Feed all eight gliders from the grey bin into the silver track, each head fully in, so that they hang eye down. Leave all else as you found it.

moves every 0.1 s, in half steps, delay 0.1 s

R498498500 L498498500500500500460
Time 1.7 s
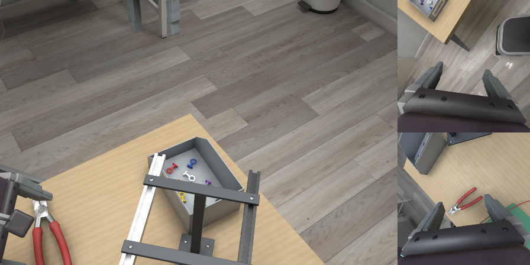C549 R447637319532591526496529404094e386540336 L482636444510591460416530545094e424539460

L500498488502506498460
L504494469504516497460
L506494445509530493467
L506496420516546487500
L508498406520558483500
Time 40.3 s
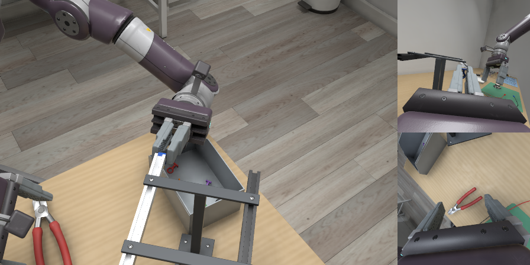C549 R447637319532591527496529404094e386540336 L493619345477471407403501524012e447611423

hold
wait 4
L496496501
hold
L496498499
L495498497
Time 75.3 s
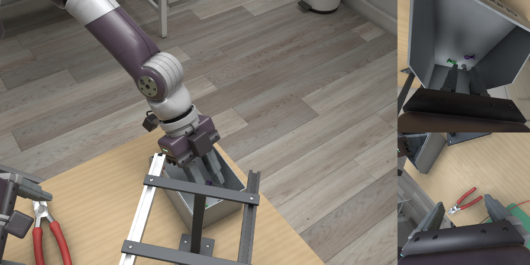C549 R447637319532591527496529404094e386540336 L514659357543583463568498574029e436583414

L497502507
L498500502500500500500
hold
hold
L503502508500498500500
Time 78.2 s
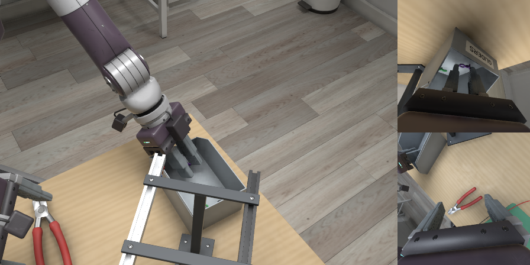C549 R447637319532591527496529404094e386540336 L505661369551582475545499589025e428575416

L499508506
L498504502500500500510
L498502502500498500504
hold
hold
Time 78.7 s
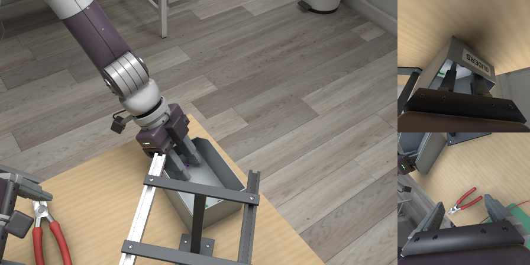C549 R447637319532591527496529404094e386540336 L505664370551583476543499590029e428576416

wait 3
L498490498506508501500
L497484496515518504500e507492495
L495486495525534508500e511498490
Re504502497 L495490495532548511492e521502489
L493492495529558516500e527510492
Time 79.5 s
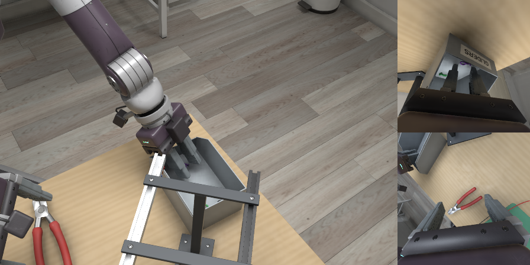C549 R447637319532591527496529404094e386540336 L504661369543588479560489580024e431575415

L493494495523564521500e530522498
L493492495513568522500
L492494497503568522500
Re502504500 L492494499494562517500e536524511
L494494499489552510500e530516512
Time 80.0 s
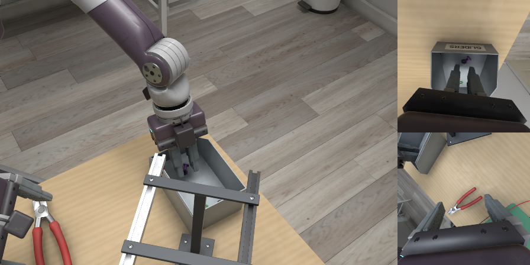C549 R447637319532591527496529404094e386540336 L502660367513596475595495530021e440581415

L494498501491532505500
L496502503496514503500
Re502504500 Le508502499
hold
hold
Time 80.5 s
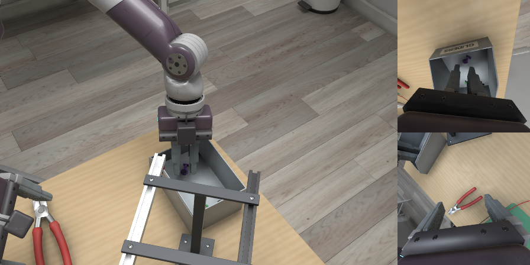C549 R447637319532591527496529404094e386540336 L501660367503595469600500510021e443582416

hold
L498506502
L500514500
L500518500
L500514502
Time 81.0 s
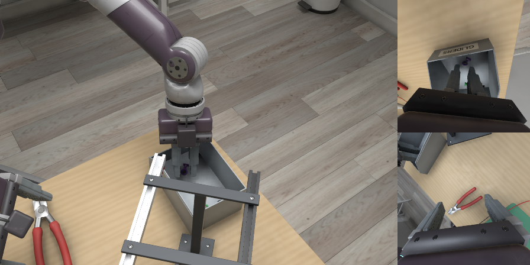C549 R447637319532591527496529404094e386540336 L502663367503595469600500510021e443583416

L498510502
L498506502
hold
L498500502
L498500502500500500489
hold
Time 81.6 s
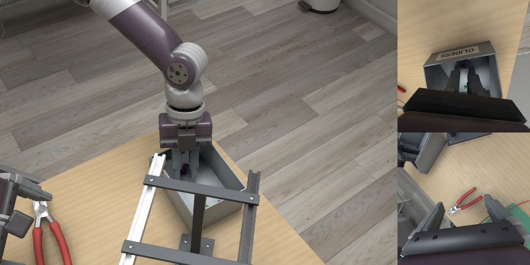C549 R447637319532591527496529404094e386540336 L502665367504595469600500510021e443585416

hold
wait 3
L498496500
L498490500500500500510
L500482500498500500507
L498476502
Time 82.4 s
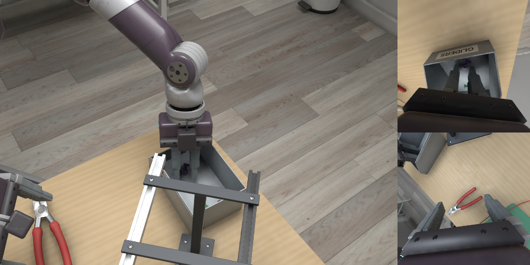C549 R447637319532591527496529404094e386540336 L502663367503595469600500510020e443584416

L498480502
L498486502
L498492502
hold
hold
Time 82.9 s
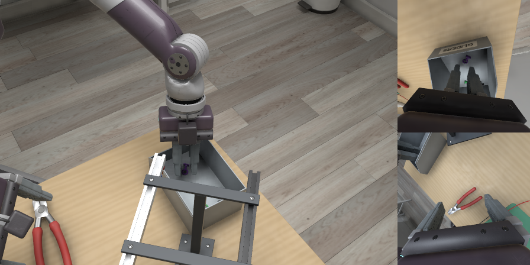C549 R447637319532591527496529404094e386540336 L502660367503595469600500510020e443582416

L498508502
L498516502
L500518502
L500514502
L498510502
L496506503
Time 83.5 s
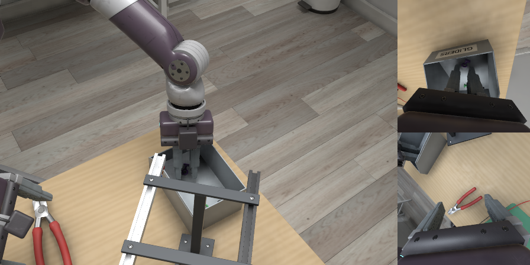C549 R447637319532591527496529404094e386540336 L502664367503595469600500510020e444585416

hold
hold
L498500500500500500490
hold
hold
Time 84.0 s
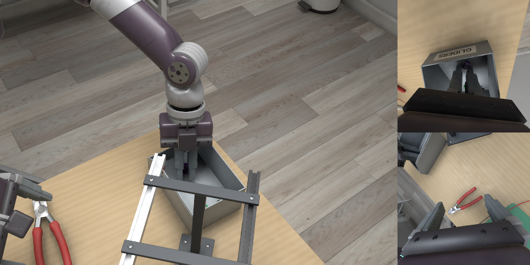C549 R447637319532591527496529404094e386540336 L502665367503595469600500510013e443585416

hold
L498500502500500500497
L498500502500500500506
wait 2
L498496502
L498492502500500500510
L500482502500500500507
L498476500
L498478500
L498486502
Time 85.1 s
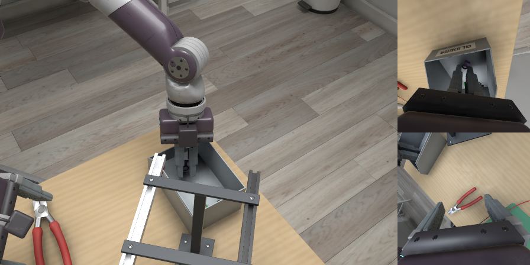C549 R447637319532591527496529404094e386540336 L502661367503595469599500510013e443583416

L498492502
hold
hold
hold
hold
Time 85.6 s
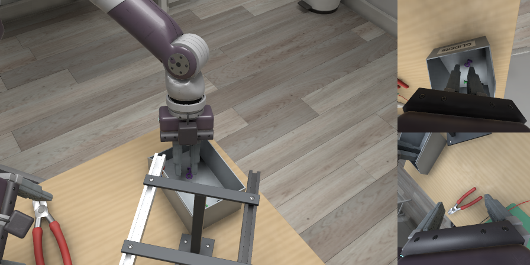C549 R447637319532591527496529404094e386540336 L502660367503595469600500510020e443582416

L507506493494504499500
L514512486488508498500
L511514490490506497500
L504514497
L498510502
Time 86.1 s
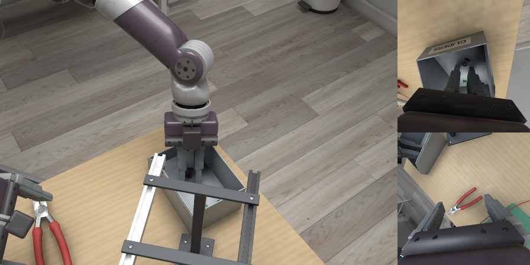C549 R447637319532591527496529404094e386540336 L504664365503593463600499506020e445587417

L496504503
L498500502
hold
hold
L498500502500500500490
hold
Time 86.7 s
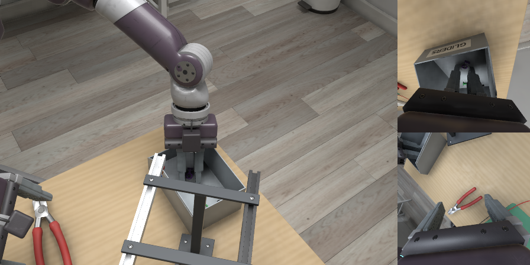C549 R447637319532591527496529404094e386540336 L504664365503593463600499506020e445588417

hold
hold
L498498500500500500497
L498498500500500500506
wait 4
L496484503506508489490
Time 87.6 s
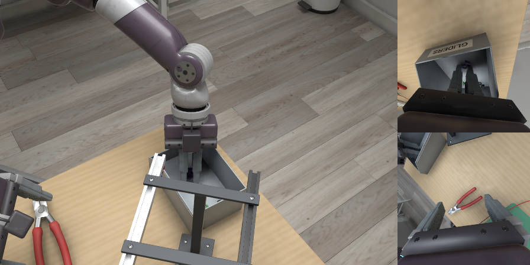C549 R447637319532591527496529404094e386540336 L504664365503593463600499506013e445588417

L495466505515518478500
L491454505524534460500
L487452506532550443500
L484452504533560433500
L484454504526566431500
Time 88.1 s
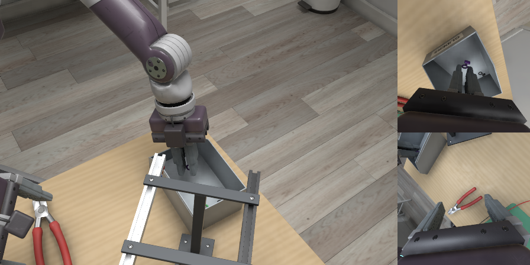C549 R447637319532591527496529404094e386540336 L503657366523594475594472480013e436574414

L486456504520570432500
L488458500515572435500
L485462494507572440500
L483464492502570445500
Re502502500 L484466490500570443500e460546556
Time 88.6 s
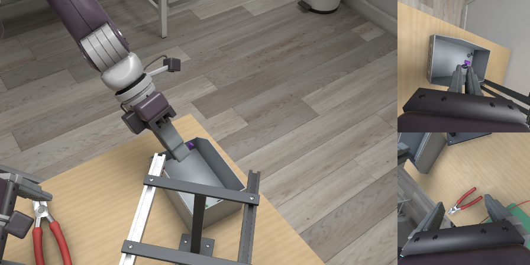C549 R447637319532591527496529404094e386540336 L499644365559569459524436427013e418565423

Re502502502 L486466488499574441500e481546549
L487464484498578442500
L489462479498582442500
L490464473500584445500
L489464469505584449500
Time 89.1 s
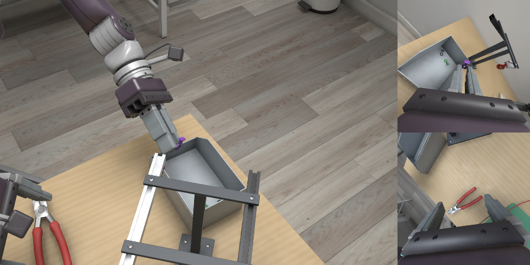C549 R447637319532591527496529404094e386540336 L496635361548542423447443437013e418572432

L489464467509586452500
L491466465512586458500
L493472465513578468500
L495478464515566476500
L494486473510544484500
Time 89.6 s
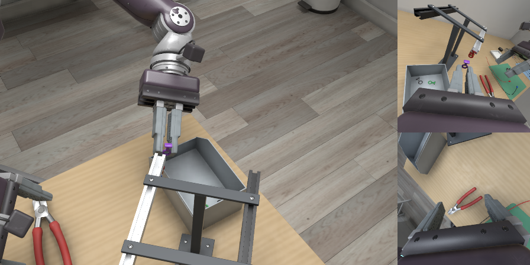C549 R447637319532591526496529404094e386540336 L493626350490543410402481502013e440583426

L496494484503520492500
L497496492499506496500
hold
hold
hold
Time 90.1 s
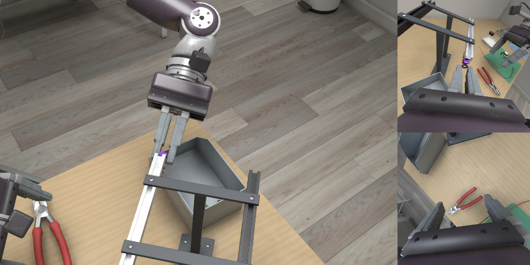C549 R447637319532591527496529404094e386540336 L493625346479546414402486516013e443587424

L498498502
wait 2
L498498502499502490500
L498498502497502482500
L498496500498502486500
hold
